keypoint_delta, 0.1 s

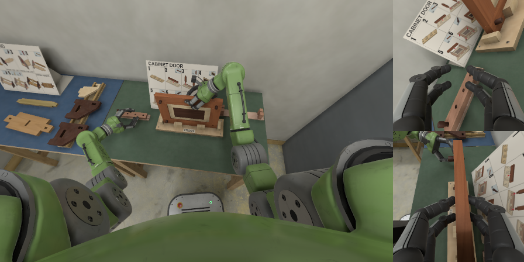R -32 573 467, -65 76 11, 15 -1 99, 16, tips 19 -10 144, 18 21 148, -18 21 148, -18 -11 143. L -365 718 486, 54 32 78, 35 76 -56, 28, tips 19 22 146, 18 -22 147, -18 -22 147, -18 22 147. Base. Head -5 62. Camera 815, 0 88 47, 100 0 0

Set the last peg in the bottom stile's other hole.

R500503500502501513497502483t500523486i499464483m499465484r500530480 L487499506493498509476498513t500501500i500500500m500500500r500501500
